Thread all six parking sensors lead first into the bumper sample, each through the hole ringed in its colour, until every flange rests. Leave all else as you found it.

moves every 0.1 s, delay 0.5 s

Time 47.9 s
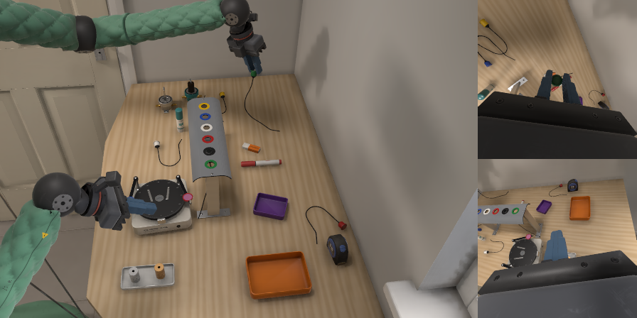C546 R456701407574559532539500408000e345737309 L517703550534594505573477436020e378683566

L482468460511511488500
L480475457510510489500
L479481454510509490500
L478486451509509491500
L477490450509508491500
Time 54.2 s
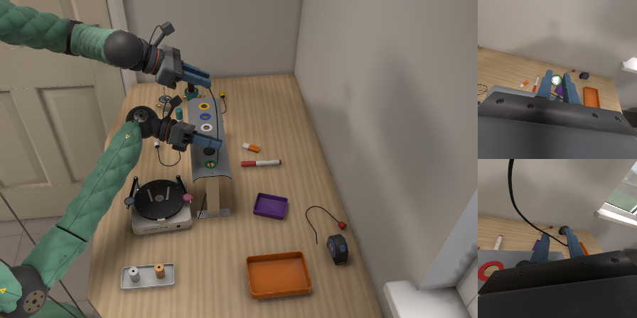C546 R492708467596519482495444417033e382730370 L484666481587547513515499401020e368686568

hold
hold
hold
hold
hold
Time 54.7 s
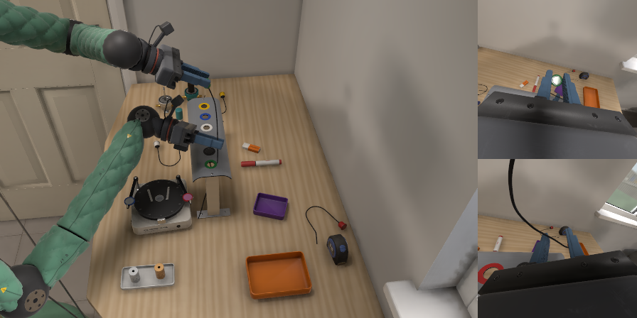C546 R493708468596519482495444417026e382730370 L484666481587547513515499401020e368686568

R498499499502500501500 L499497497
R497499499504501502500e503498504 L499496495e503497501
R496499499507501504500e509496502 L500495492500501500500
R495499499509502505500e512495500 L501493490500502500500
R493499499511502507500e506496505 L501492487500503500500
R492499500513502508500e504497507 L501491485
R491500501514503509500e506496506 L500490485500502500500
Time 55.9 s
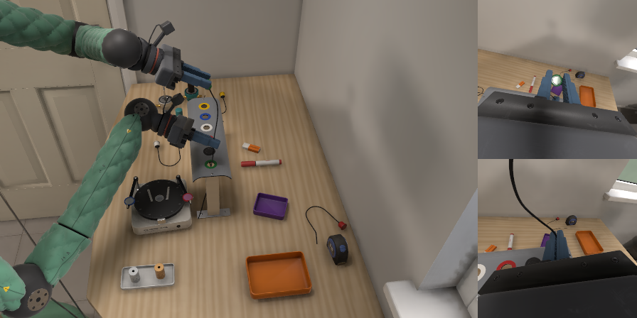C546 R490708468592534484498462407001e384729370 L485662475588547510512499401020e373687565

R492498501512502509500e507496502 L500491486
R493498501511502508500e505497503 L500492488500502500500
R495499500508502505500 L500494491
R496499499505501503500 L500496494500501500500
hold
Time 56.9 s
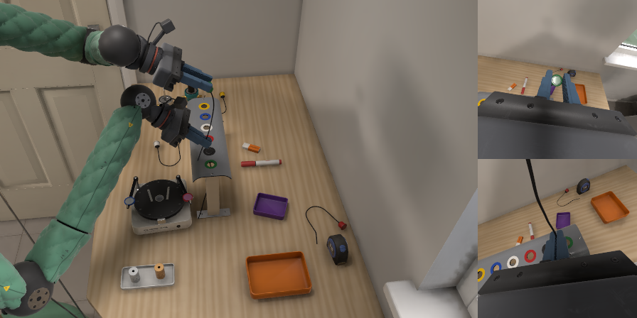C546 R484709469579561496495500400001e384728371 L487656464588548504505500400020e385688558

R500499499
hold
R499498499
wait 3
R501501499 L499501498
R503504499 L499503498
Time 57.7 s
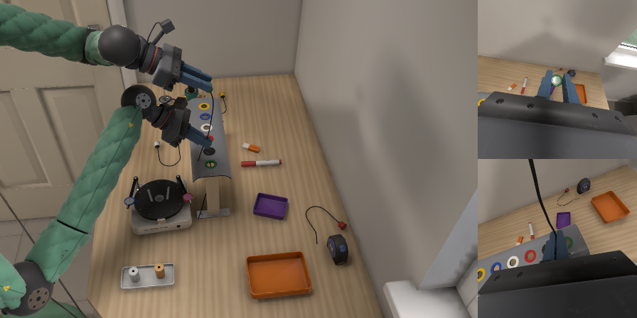C546 R484709469579561496495500400001e384728371 L487656464588548504505500400020e385688558

R504506498 L499506498
R505506498 L499507499
R505507498 L498507499
R506507499 L498507498
R506506498 L498506498
R507504497 L499504499
R507503497 L499503499
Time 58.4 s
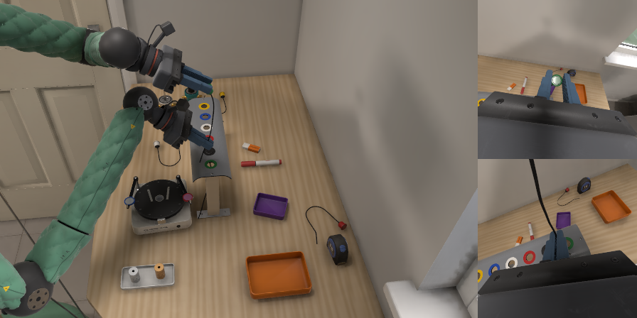C546 R485711469579561496495500400001e384728371 L487658464588548504505500400020e384689557

R507503497 L499503498
R504505496 L499505498
R500505495 L498505499
R496505495e502500497 L498505499
R495503496 L498503498
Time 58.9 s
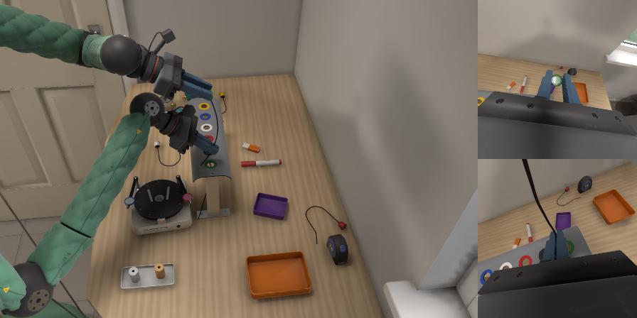C546 R489715469579561496495500400001e385728370 L487662464588548504505500400020e381691558

R497502497 L499502498
R498500498
hold
L499498499
hold
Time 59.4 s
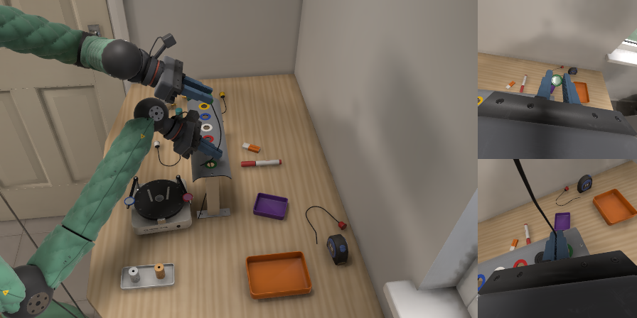C546 R491718467579561496495500400001e385729368 L487665464588548504505500400020e379692558

hold
R500494499 L499494498
R500490499 L499490498
R501486500 L499486498
R501485500 L498484499
R502483500 L498483499
R501483500 L499483499e509492502
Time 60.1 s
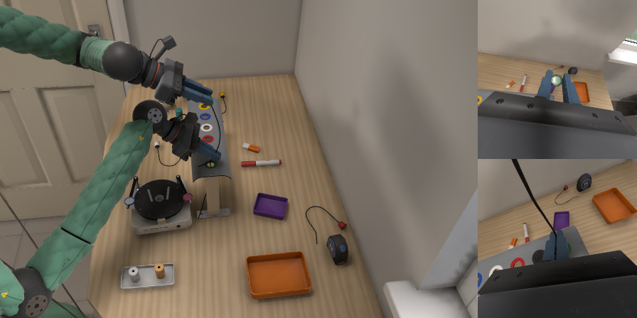C546 R490719467579561496495500400001e384729367 L487666464588548504505500400020e379692558

R501484499 L499485498
R501487499 L499488498
hold
hold
hold
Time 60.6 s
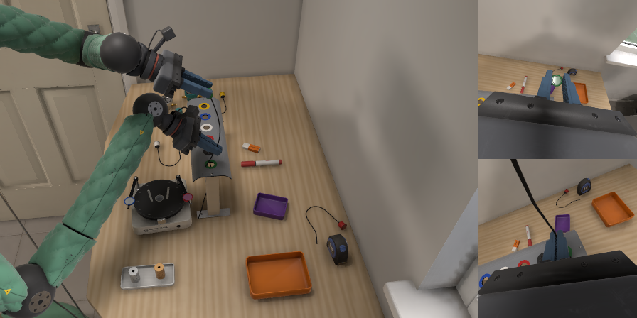C546 R491713467579561496495500400001e386728370 L487660464588548504505500400020e382690557

R500501501 L498501499
R501503502 L498503499
R503506504e506496504 L499507498
R504509505e506496504 L499509498
R503510504 L499510498
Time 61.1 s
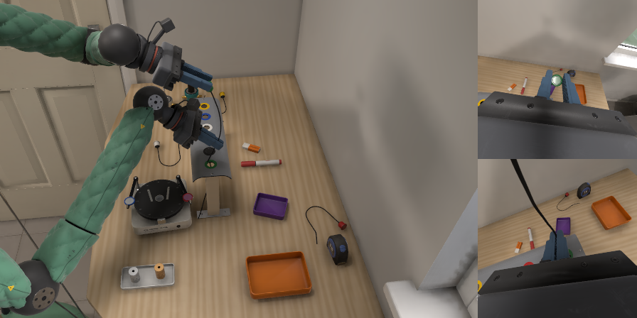C546 R492709467579561496495500400001e388727371 L487655464588548504505500400020e385688557

R501510502 L498509499
R498508500 L498508499
R496507497 L499506499
R494506495 L499506498
R494505494 L498506498
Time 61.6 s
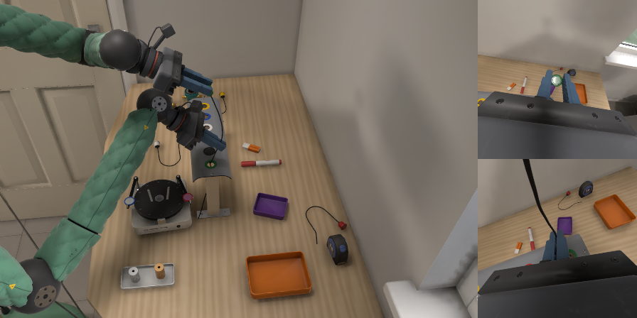C546 R494712469579561496495500400001e389726372 L487659464588548504505500400020e383690557

R494504494 L498505498
R495503495 L499503499
R496502497 L499501499
hold
hold
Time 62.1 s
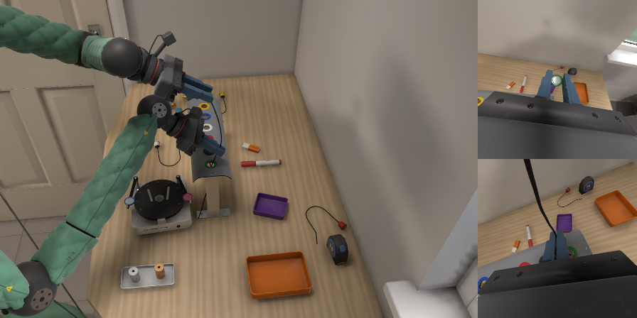C546 R493717469579561496495500400001e387727371 L487664464588547504505500400020e380691558

hold
R498499498 L499500498500502503500
R496501497 L499502498500504507500
R494504495 L499504498500505509500
R493506494 L499506499500505509500
R495506495 L499506498500505508500
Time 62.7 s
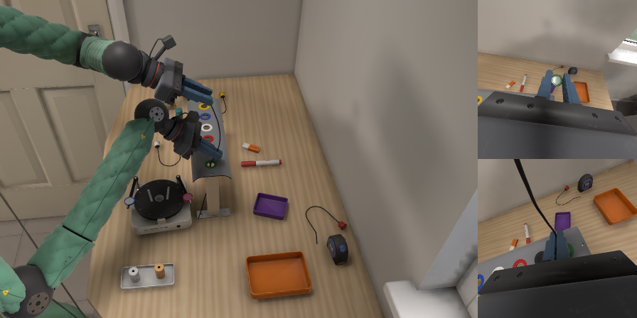C546 R491719468579561496495500400001e385729369 L487666464588548504505500400020e379692558

R496504498500500500517 L499505498500506508500
R498501499 L499503498501511505500
R498500499500500500533 L499503498500516502500e487481522
R497499499 L498505498500518500500
R494498500 L497508498500519500500
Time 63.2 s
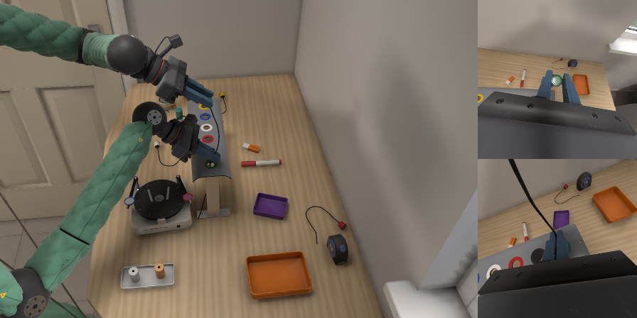C546 R489721466579561496495500400001e383730367 L487668464582557499498500400020e380689560

R489497500500497500500e501500495 L498510497500520500500
R482497498500493499496e499503485 L498510497500519500500
R477496485501488499500e495507468 L499511496500513500500
R473494470501486499494e491509452 L499512495500506500500
R475492458500486499500e491506443 L498516491500504500500
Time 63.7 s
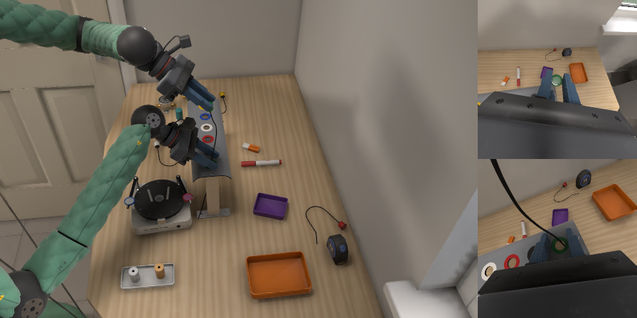C546 R488723466579561496495500400034e382730367 L487671463576563482477500403020e377682567

R478491454500488499495e492503442 L496520489500504500500
R480490452500490499500e493500442 L491521489500504500500
R481487453500491499494e494497444 L487519490500504500500
R481483452500492500500e494495446 L489521497500503500500
R482480453500494500496e495493450 L495525505500502500500
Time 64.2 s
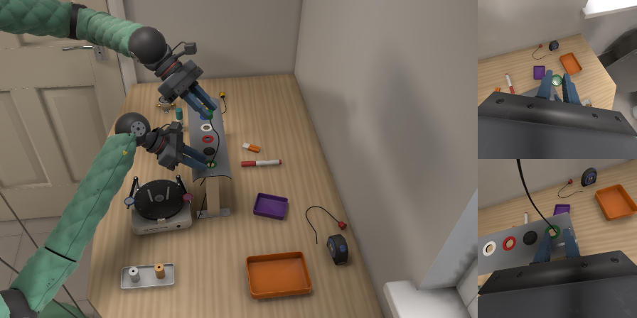C546 R479721461579561508510500401024e378734353 L487678462569563464453500412020e371676574

R482478453500495500500e495491453 L499529510
R482478454500496499500e494489453 L500531511
R482477453501496499500e493487451 L501534510
R483478455500496500491 L502534508
R486482464500496500500 L504533506
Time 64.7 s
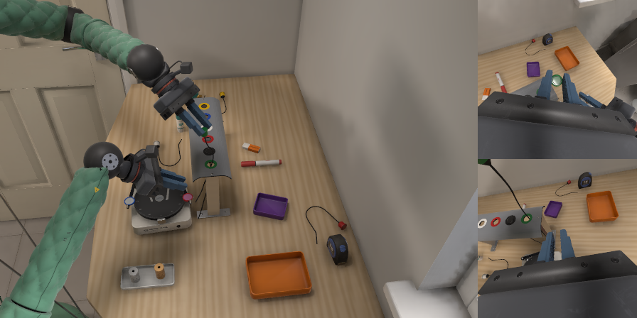C546 R468716437577560523529500404013e372734322 L483689458566563459447500415020e366679574

R489487473 L506531505
R494493486500499500500 L506523503
L505514501
L502507499
hold
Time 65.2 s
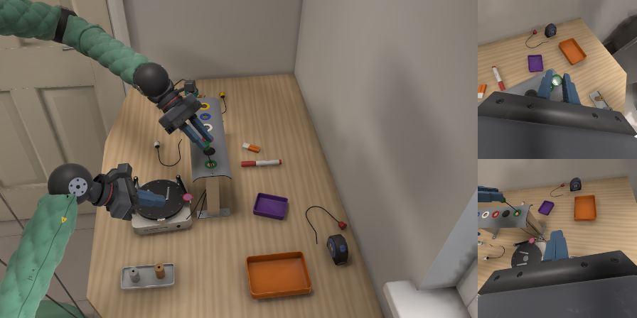C546 R459705414575559530536500407000e367728296 L483706464565563458446500416020e359680575

hold
hold
hold
hold
L499499499501501501500
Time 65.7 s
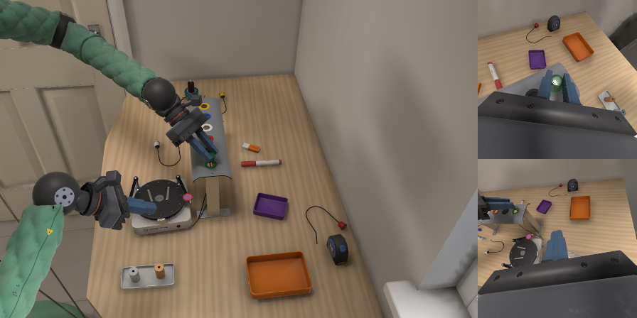C546 R456701407574559531539500408000e365725289 L487717465565563458446500416020e358684573

L499500499502501502500
L499501499503500503500
L498502498504500505500
L498502498505500506500
L498502498505500505500
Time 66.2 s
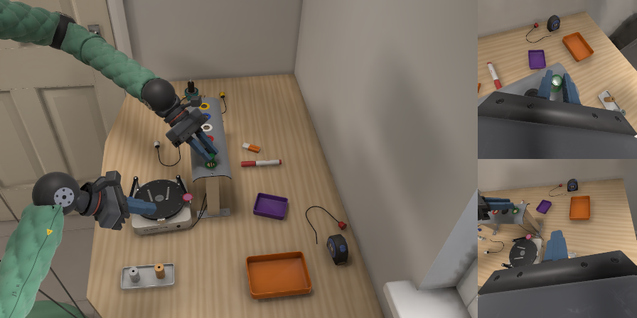C546 R456701407574559531539500408000e365725288 L486717465565563458446500416020e358684573

L499503499504500504500
L498507499
L499508499
L499507499
L499504500
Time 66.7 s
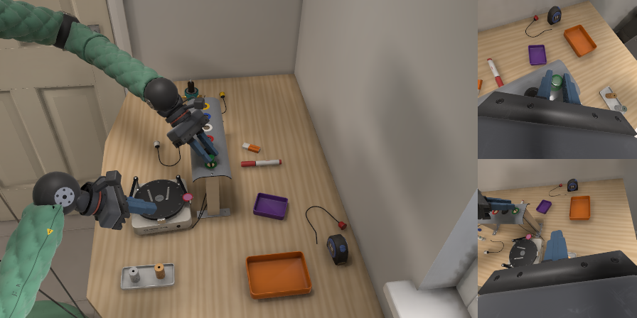C546 R456701407574559531539500408000e365725289 L486719465561570462446501416020e362683573

L499504499
hold
hold
hold
hold
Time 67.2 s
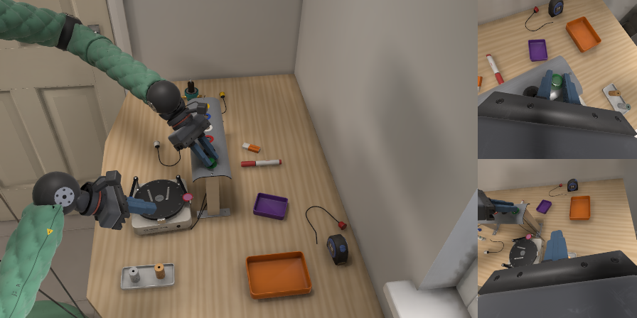C546 R456701407574559531539500408000e365725289 L486722465558573464446502416020e363684572

hold
L499498499500500500513
hold
hold
hold
hold
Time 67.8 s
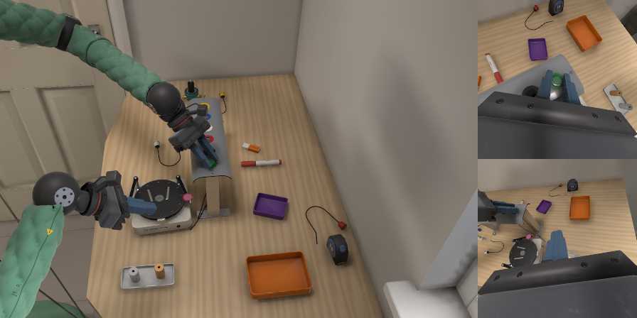C546 R456701407574559531539500408000e365725289 L486723465558573464446502416020e363684571

hold
hold
R498499497500502500500 L499494498500500500503
R497499496500505500500 L498488499500499500508
R494499494500510499500 L497478499500498499500
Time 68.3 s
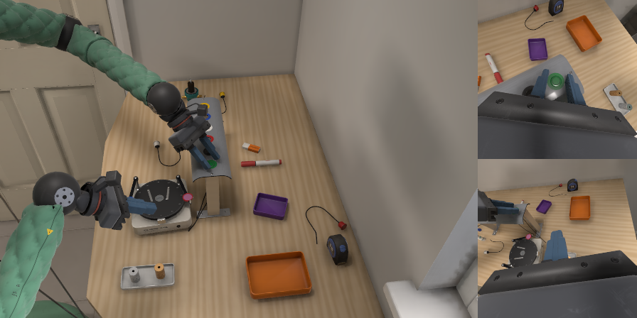C546 R456701407574559531539500408000e365725289 L486723465558573464446502416033e363684571

R491498492500514499500 L495470500499496499500
R489499490500518500500e487515527 L492466500498494498500
R488499489500520500500 L490469501497491498500
R489499489500519500500 L491477500497492498500
R490499490500517500500 L494485500498495498500
R493499492500513500500 L497492499
R495499494500508500500
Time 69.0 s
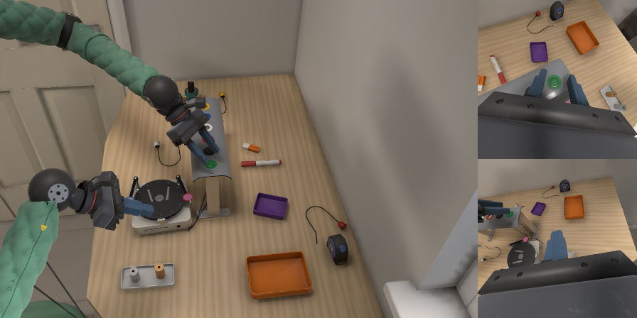C546 R454701405578559522527500404000e361729294 L485716465560572465448502415041e363683572

R497499497500504499500
hold
hold
hold
B501499503
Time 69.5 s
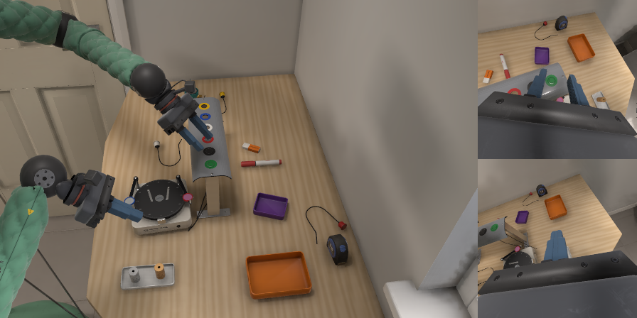C546 R449701400581559497497500400000e354735307 L482705466565569469457500410041e361683573

B502495514
B505490529
B507486544
B509483557
B511479567
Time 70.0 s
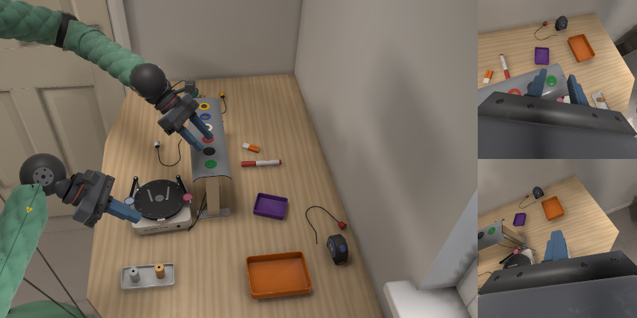C546 R449701400581558495493500400000e353735309 L482705466565569469457500410041e361683573

R499499499 B513477573
B513477575
B512478572
B512478568
B510482558
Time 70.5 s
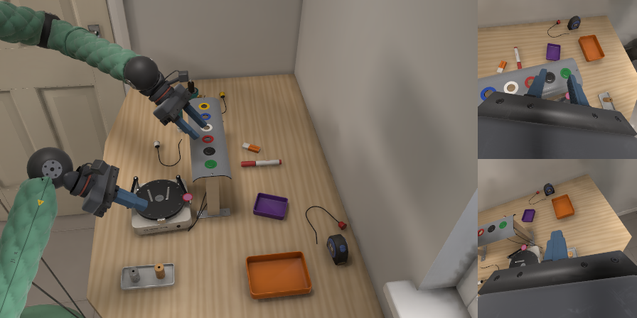C546 R451701411581558504505500400000e367735309 L477705480568569477468500405041e344683572

B508486546
B505490531
B502495515
hold
hold
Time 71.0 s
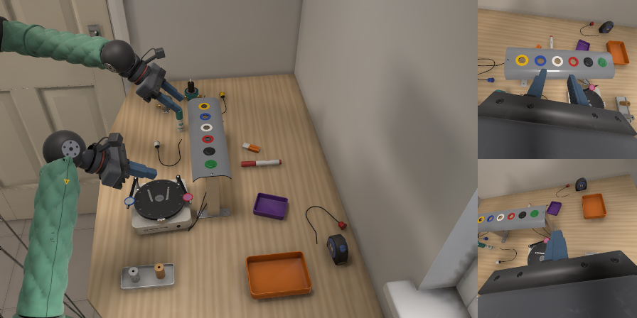C546 R453701436577558525531500405000e398735316 L459705509572569495494500400041e307683564

hold
hold
L501499503499498500500
L502499509497495501500
L504498518495491502500
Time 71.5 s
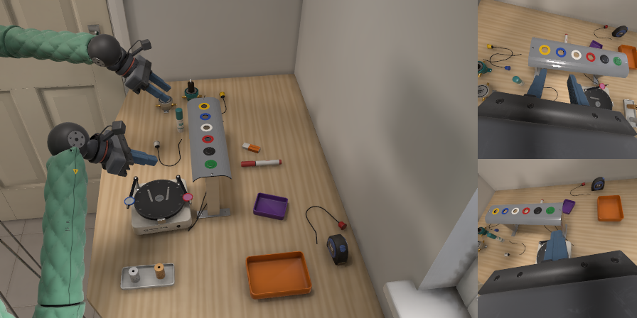C546 R451701445575558532540500408000e408735320 L451705519572569503504500400041e293682559

L505498526493488502500
L506499532491485503500
L507499535490484503500
L508500536490483503500
L508501536490483504500
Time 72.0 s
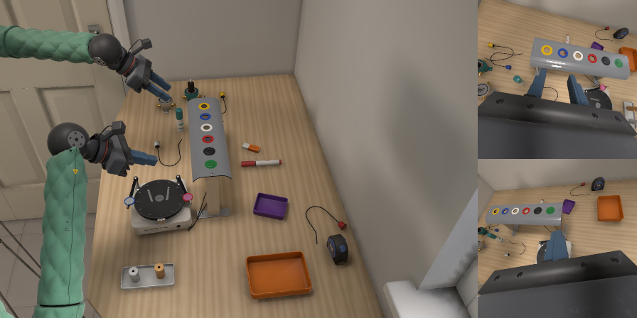C546 R451701445575558532540500408000e408735320 L451706521572570504507498400041e294683559

L509502535489483504500
L509504534490483504500
L509507533490483504500
L510509533490483505500
L510512531490484505500
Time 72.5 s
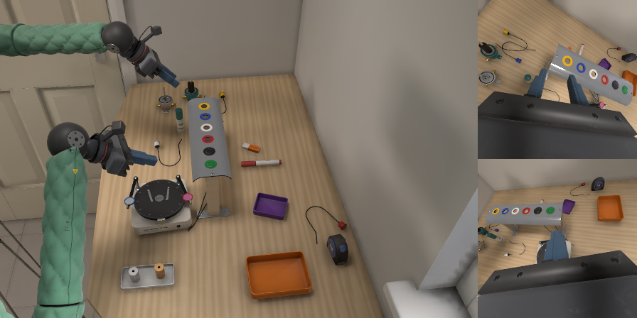C546 R451701445575558532540500408000e408735320 L455706538566574510533483407041e297685558

L511513530489484505500
L511516529489484505500
L512519529489484506500
L513521528489484506500
L514523528489484506500
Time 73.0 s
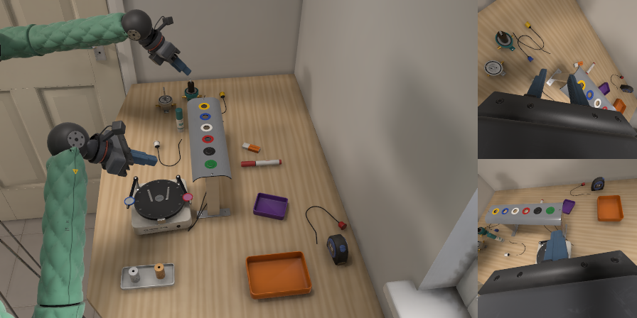C546 R451701445575558532540500408000e408735320 L461710557556582513561470426041e306689556

L514524525489485506500e536503494
L514526525489485506500
L514526525489485506500
L515527525488485507500
L515527525488485507500
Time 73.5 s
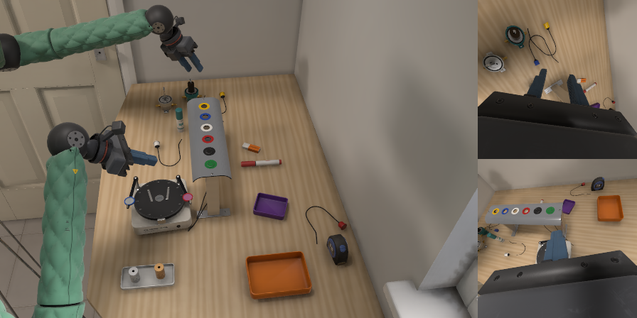C546 R451701445575558532540500408000e408735320 L467720573543590510582465454041e320693553

L515526524489485506500
L515526525489485506500
L515525524489486506500
L514527522491487506500
L512529518493489505500
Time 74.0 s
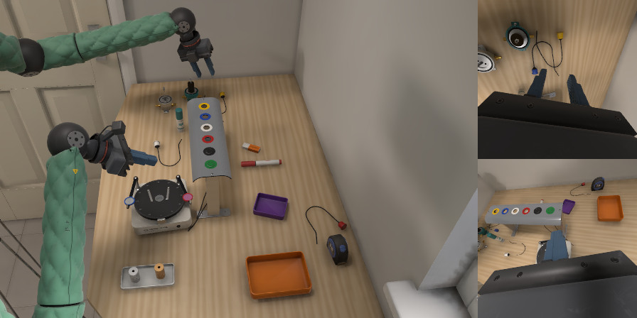C546 R451701445575558532540500408000e408735320 L476735587531595500594470486041e338694549

L508524510496493503500
L504516503
L500507500
hold
hold
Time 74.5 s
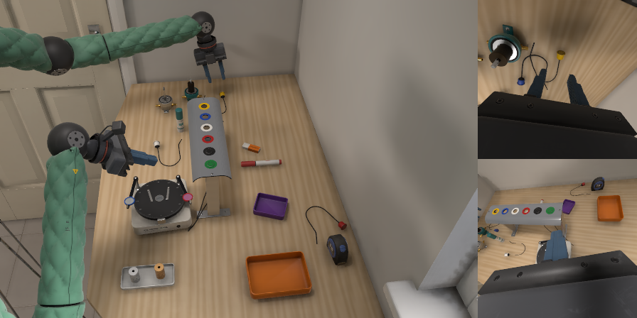C546 R451701445575558532540500408000e408735320 L484750600521597486597481516041e362688544

hold
hold
hold
hold
L498497499
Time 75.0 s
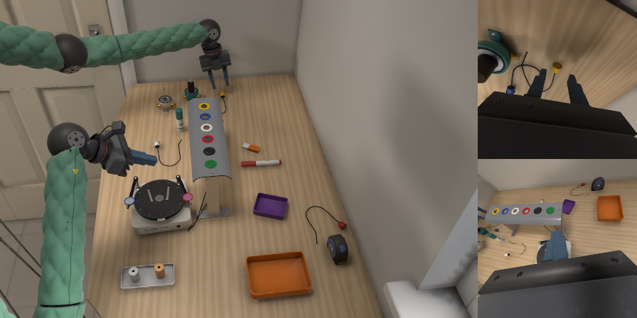C546 R451701445575558532540500408000e408735320 L486759603519597483596485523041e371685542

L497497500
hold
hold
hold
L500500498500500500489
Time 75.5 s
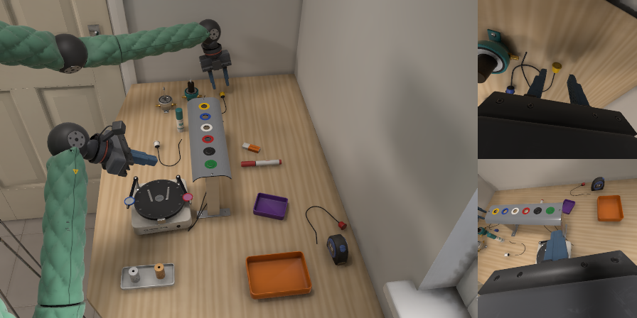C546 R452702445575558532540500408000e408735320 L487759603519597484596485522041e371685542

L500503499500501500500
L500509499500502500500
L500514500500502500500
L500516499
L501514500500501499500
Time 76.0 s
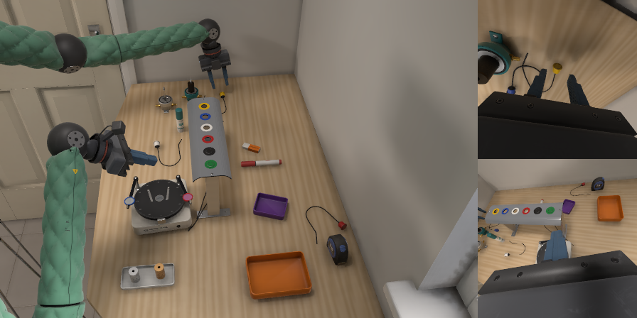C546 R451701445575558532540500408000e408735320 L486759604519597484596485522041e371685542

L501510499
L500505498
hold
hold
hold
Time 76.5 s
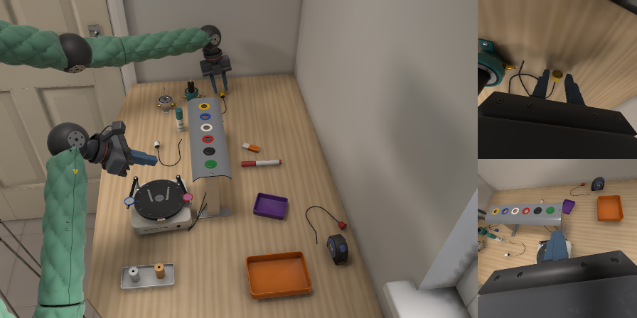C546 R451702445575558532540500408000e408735320 L487766604519597482597485520030e375684540

L499498498501500500470
hold
hold
hold
hold
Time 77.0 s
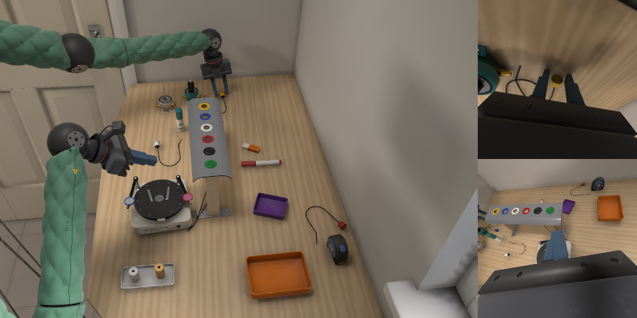C546 R451701445575558532540500408000e408735320 L487769604519596482597484519030e378683539

hold
L498495498
L498492498
L497486498
L497480497
L496472496501501499500
L496466495503503498500e486500508
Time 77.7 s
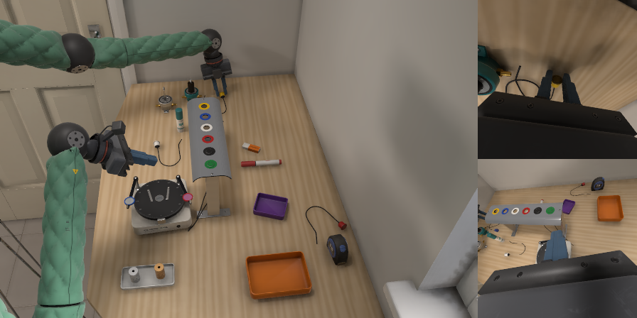C546 R451701445575558532540500408000e408735320 L487769604519597483597484519020e378683539

L496460493507506496500e478503510
L498455490510509494500e475504510
L499454487511511493500
L500455487512512493500
L500455487513512493500
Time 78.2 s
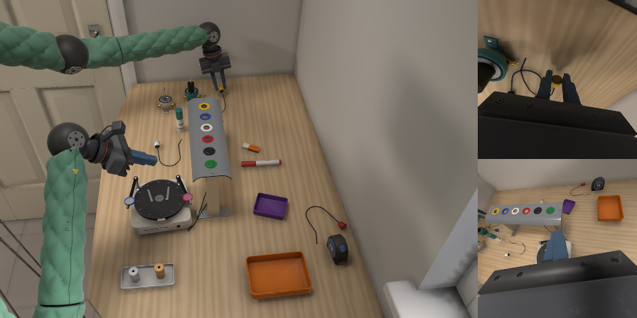C546 R451701445575558532540500408000e408735320 L486760603520597484597483518020e372686541

L500454486513512493500
L500453486513512492500
L500454486513513492500
L500454486514513492500
L501453486513512493500e487491511
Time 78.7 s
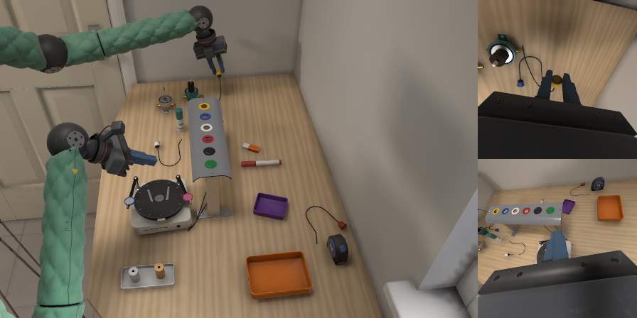C546 R451701445575558532540500408000e408735320 L485738598529596499596471496020e355689547

L501453486513512492500
L500454486513512492500
L500454484514512492500
L500454483514512493500
L500456480514513493500
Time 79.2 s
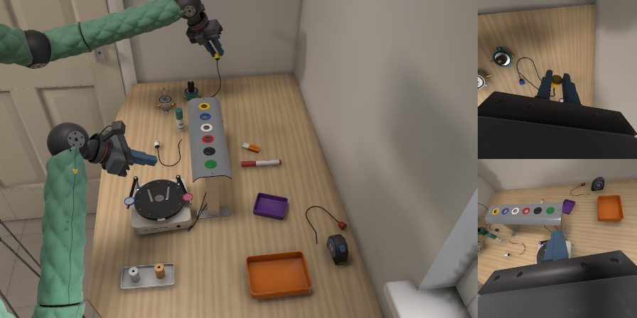C546 R451701445575558532540500408000e408735320 L486714592544589514587462467020e342688552

L500459475513513492500
L499464469513512492500
L498468466513512492500
L498472459514512492500e489498502
L497476454513512492500
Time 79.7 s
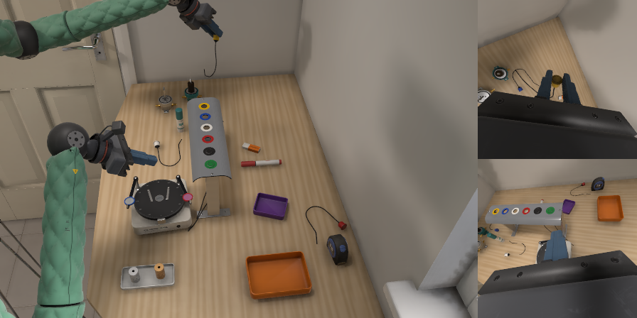C546 R451701445575558532540500408000e408735320 L486691585559577523572463441020e333684558

L496481448513512493500
L496485444513512493500
L496488443513512493500
L496490442512511493500
L496491444511511493500
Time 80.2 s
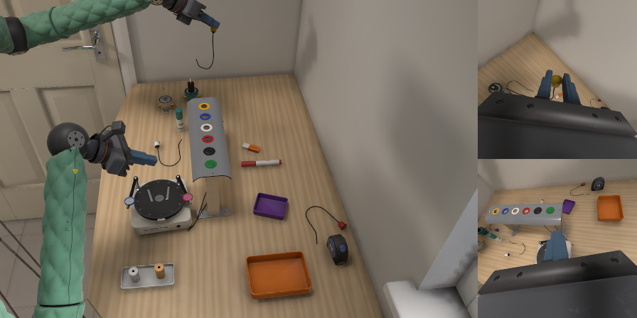C546 R451701445575558532540500408000e408735320 L485675567574562525551471419020e326682560

L496492449510510494500
L496493455509508495500e501507495
L496493461508507495500
L497494470506506496500
L497496476505505497500
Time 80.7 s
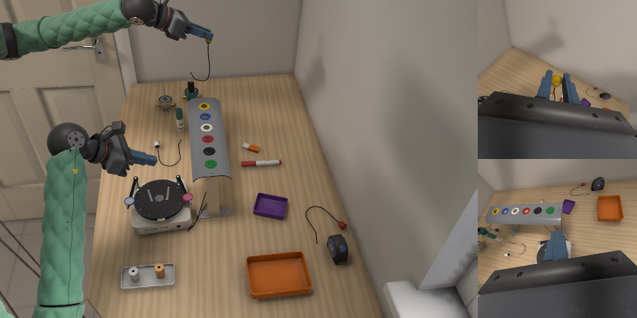C546 R451701445575558532540500408000e408735320 L482668539586546521530486406020e321686558

L498497484
L499498491501501499500
L500498495501501500500
hold
hold
